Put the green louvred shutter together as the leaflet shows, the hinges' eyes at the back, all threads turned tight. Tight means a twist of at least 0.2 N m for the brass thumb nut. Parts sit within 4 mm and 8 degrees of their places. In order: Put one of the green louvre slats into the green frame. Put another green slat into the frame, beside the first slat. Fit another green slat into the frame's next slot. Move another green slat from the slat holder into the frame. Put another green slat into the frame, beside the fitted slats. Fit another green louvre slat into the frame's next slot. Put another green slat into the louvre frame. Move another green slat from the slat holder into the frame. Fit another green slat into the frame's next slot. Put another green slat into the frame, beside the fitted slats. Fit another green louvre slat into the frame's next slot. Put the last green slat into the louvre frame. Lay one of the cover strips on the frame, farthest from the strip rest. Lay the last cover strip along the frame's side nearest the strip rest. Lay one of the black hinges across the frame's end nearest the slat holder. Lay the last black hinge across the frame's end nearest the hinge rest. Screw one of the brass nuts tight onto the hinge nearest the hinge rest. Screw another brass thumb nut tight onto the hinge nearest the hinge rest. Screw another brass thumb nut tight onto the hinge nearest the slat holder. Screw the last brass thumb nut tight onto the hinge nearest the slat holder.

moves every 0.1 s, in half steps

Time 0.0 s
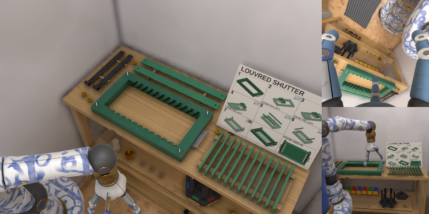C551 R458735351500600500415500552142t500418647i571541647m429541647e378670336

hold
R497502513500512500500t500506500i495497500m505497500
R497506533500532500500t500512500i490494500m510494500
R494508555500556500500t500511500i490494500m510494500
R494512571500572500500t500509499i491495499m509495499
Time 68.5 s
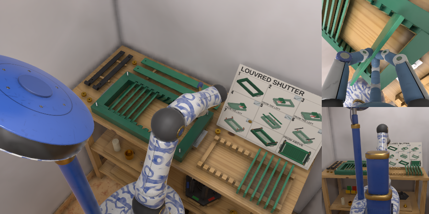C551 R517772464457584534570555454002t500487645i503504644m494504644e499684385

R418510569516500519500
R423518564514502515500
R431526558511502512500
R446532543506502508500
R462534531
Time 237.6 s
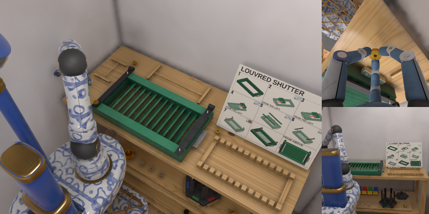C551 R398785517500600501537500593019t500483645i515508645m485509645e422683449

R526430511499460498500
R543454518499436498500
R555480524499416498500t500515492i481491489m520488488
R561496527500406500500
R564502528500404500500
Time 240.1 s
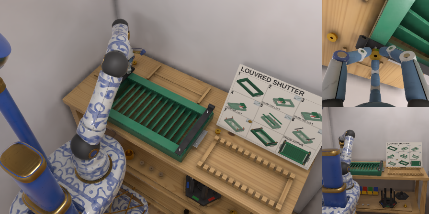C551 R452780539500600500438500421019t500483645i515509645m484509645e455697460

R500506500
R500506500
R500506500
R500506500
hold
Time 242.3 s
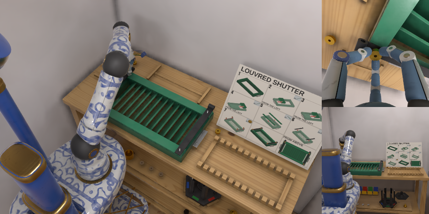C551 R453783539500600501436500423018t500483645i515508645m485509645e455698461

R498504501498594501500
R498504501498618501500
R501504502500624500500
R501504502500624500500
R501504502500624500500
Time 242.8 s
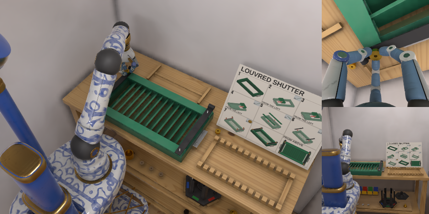C551 R453783539500600500401500511018t500483645i515508645m485510645e448695462

R501504502500624500500
R501504502500624500500
R501504502500624500500i474490483m525484482
R501504502500624500500
R502504504500624500500
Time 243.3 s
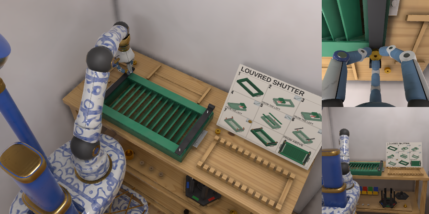C551 R452783539500600500456500590018t500483645i515508645m485509645e441693463

R504504503500624500500
R504504503500624500500t500519490i473490483m526484482
R503502501500624500500t500520489i472490482m526484481
R504502500500624500500
R504504500500626500500
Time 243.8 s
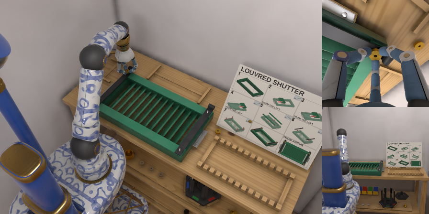C551 R452783539500600500570500571018t500483645i515508645m485509645e435693465

R504504500502624499500
R504502500502624499500
R504502500500624500500
R504504500500624500500
R504502498500624500500
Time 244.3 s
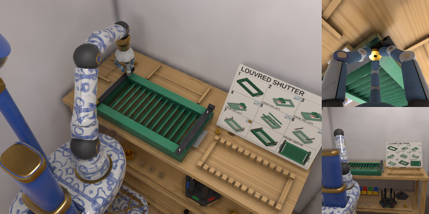C551 R452783540500600500598500479018t500483645i514508645m485509645e429693466

R504502498500624500500
R504502498500624500500
R504502498500616500500
R504502498500574500500
R504502498499528498500
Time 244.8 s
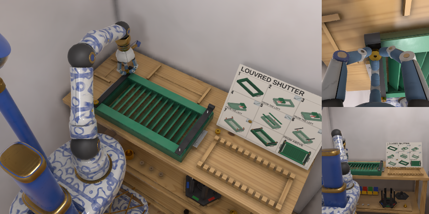C551 R452783540499600500526500403018t500483645i514509645m484509645e424694468

R502502499499506498500
hold
hold
R504500498t500515492i480491488m522488487
R504498498500492500500t500505498i493497497m508496497
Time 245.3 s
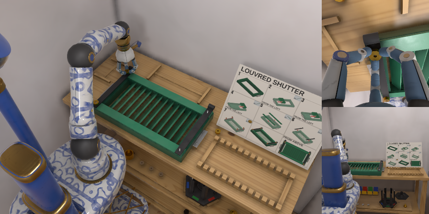C551 R452783540500600500524500403019t500483645i514509645m484509645e424694468

R502494499500450500500t500499500i500501500m500500501
R502490499500404500500t500499500i501501500m500501500
R502490499500380500500t500500499i501500499m500501499
R502494499500378500500
R500500500500378500500i501500500
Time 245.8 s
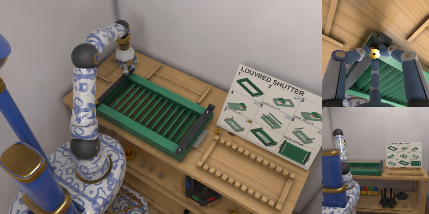C551 R453781540500600500591500459022t500481645i515509644m483509645e428693466

R500500500500378500500
R499500498500378500500
R500500500500378500500
R500500500500376500500
R500500500500376500500
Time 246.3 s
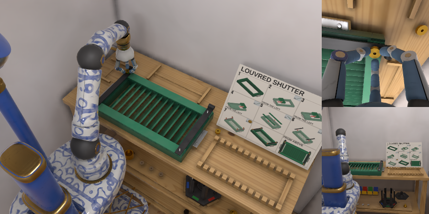C551 R453781540500600500576500564022t500481645i515510645m483509645e434693464

R500500500500378500500
R500500500500378500500
R500500500500378500500e529504494
R500500500500378500500
R500500500500378500500
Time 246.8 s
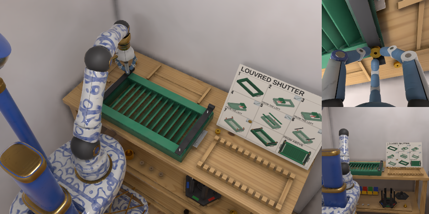C551 R453781540500600500476499597022t500481645i515510645m483509645e440693463

R497500499499378498500
R499500498499378498500
R500500500500378500500
R501500502500378500500
R500500500500378500500
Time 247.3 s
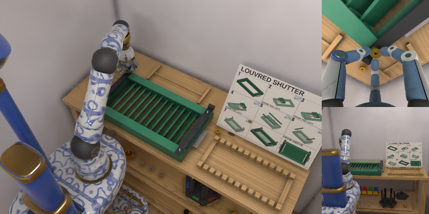C551 R453781540500600500405500531022t500481645i516510645m483509645e446695462

R500500500500378500500
R500500500500378500500
R500504500500378500500
R500510500500386500500
R500508500502428499500
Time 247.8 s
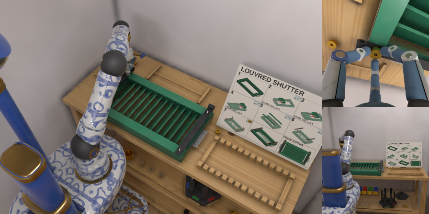C551 R453782539500600500434500425023t500481645i516511645m482509645e453697461

R500504500502472499500
Ri499498500
Ri499497500
Rt500496502i503499501m500501501
R502500499i503500501m502500502
hold
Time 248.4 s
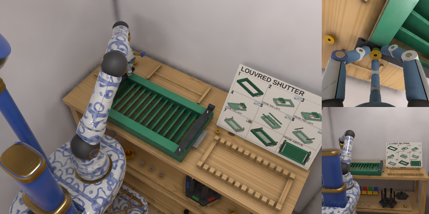C551 R453782539500600500438500421025t500480645i518511646m482510646e454697461

Rt500503499i493496497m506497497
R503502501500508500500t500516492i477487487m521488486
R503502501498550501500t500527485i466481475m532481474
R503500501500596500500t500526484i466480472m533480472
R503498501500618500500t500525485i469480474m532480473
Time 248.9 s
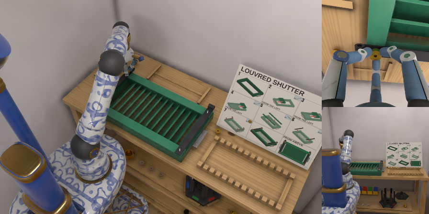C551 R453783539500600500410500457018t500484644i514510645m486510645e452697461

R502498499500624500500t500523486i470480475m530480475
R503498501500624500500i470481476m529480476
R503498501500624500500t500522487i470482477m528480477
R503498501500624500500i471482478
R503498501500624500500t500521488m527480478
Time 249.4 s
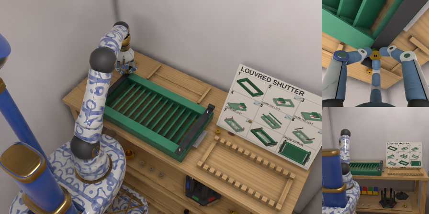C551 R452783539500600500421500562018t500484644i515509645m486510645e444694463

R503498501500624500500
R504498500500624500500
R504498500500624500500i471483479m526481480
R504498498500624500500
R504498498502624499500t500521488i471484479m524481480
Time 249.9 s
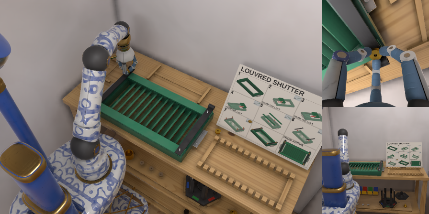C551 R452783539500600500510500599018t500483645i515508645m487510645e438693464

R504498498502624499500i471485479m524481481
R504498500500626500500t500520488m523481481
R504498500500626500500i472485480
R504498498500624500500t500521488m523482482
R504498498500624500500t500523487i472485480m525483481
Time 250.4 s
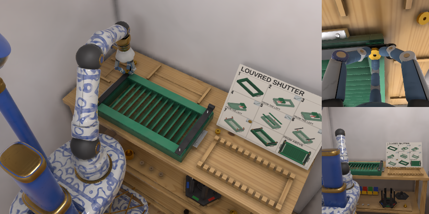C551 R452783539500600500597500523018t500482645i514508645m486508645e432693465

R504498498500624500500
R504498498500624500500
R504498498499624498500
R502498499499624498500e484500504
R502498499501624497500
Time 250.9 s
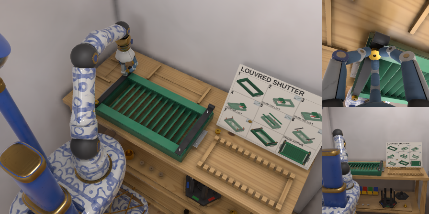C551 R452783539500600500571500430018t500482645i513508645m485508645e427693467

R504498500502616499500
R503498501500574500500t500522487i475485481
R503498501500528500500
hold
hold
R503496501t500512495i487491492m515491492
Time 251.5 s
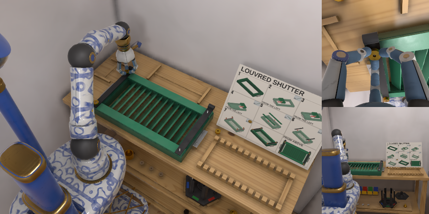C551 R452783539500600500524500403018t500482645i513509644m484508645e425694467

R503494501500492500500t500501500i499500500m501500500
R503490501500450500500t500499500i501500500m499500500
R502490499500404500500t500499499i501500499m500500499
R502492499500382500500m501500499
R500498500500378500500
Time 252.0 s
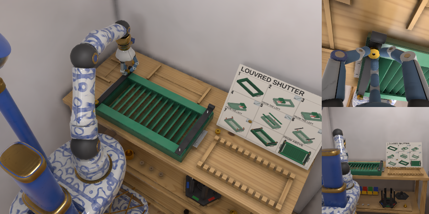C551 R453781539500600500572500431022t500480645i514510644m482508646e428693466

R500500500500378500500
R499500498500378500500
R499498498500378500500
R500500500500376500500
R500500500500378500500t500499501i502501501m499501500
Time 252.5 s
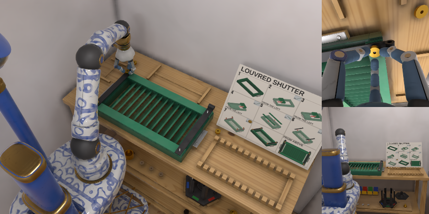C551 R453781539500600500594500535022t500480644i514510644m482509646e433693465

R500500500500378500500i504502501m498502500
R500498500500378500500t500499501
R500500500500378500500t500499501i503501501m499501501
R500500500500378500500t500498501i502500501m499501501
R500500500500378500500i502500501
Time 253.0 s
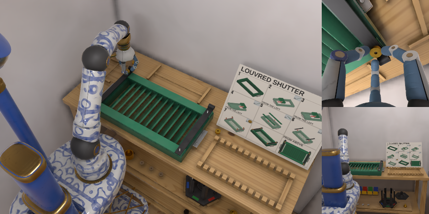C551 R453781539500600500520500598027t500479646i518511645m481510646e439693463

R500498500500378500500
R500500500499378498500
R500500500499378498500
R500500500500378500500
R500500500500378500500
